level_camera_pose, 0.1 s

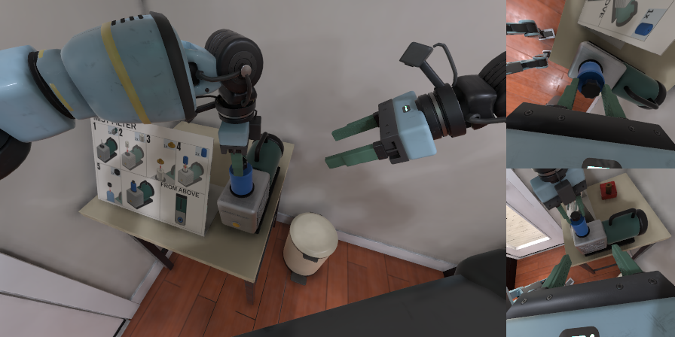R 154 215 263, -69 66 30, 41 1 91, 76. L -30 293 302, 0 100 0, 8 0 100, 43. Base. Head -12 46. Camera 1306, 0 72 69, 100 0 0
R539554316431566530541501591076 L492573325500600500508500600043 B500500500 E500500

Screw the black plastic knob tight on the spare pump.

E500499
